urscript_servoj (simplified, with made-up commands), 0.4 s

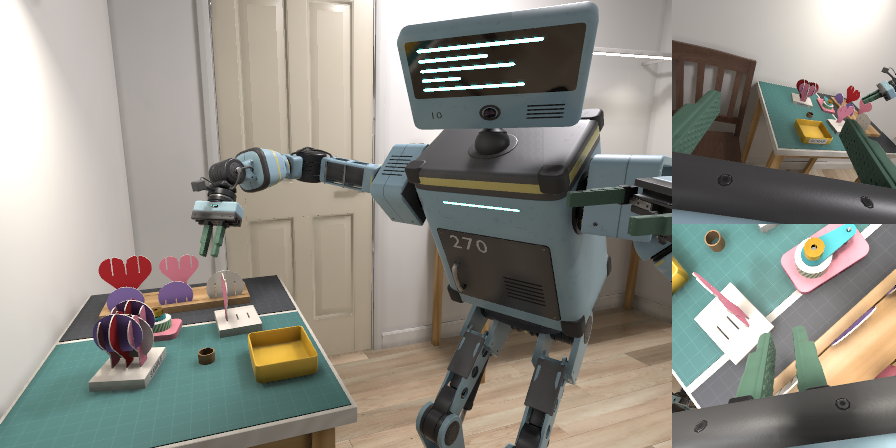R joints -17 103 47 92 -67 58 -27, 563 -472 951, 46 30 -84, 57 -82 1, 18. L joints 36 48 38 144 -87 61 6, 410 286 1117, 74 -67 -7, -66 -74 10, 110. Torso joints 346. Base. Camera 992 419 1205, -67 -71 -20, -72 69 -1
right: servoj([-0.2887, 1.8052, 0.8283, 1.6111, -1.1747, 1.0090, -0.4678])
right: rq_move(213)
left: servoj([0.6207, 0.8446, 0.6653, 2.5100, -1.5117, 1.0685, 0.0985])
left: rq_move(0)
set_torso([0.346])
set_base([0.000, 0.000, 0.0000])

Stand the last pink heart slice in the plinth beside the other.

right: servoj([-0.2100, 1.7368, 0.7924, 1.6738, -1.4050, 1.0003, -0.0993])
left: servoj([0.6191, 0.8432, 0.6647, 2.5103, -1.5130, 1.0684, 0.0971])
set_base([0.000, 0.000, -0.0003])
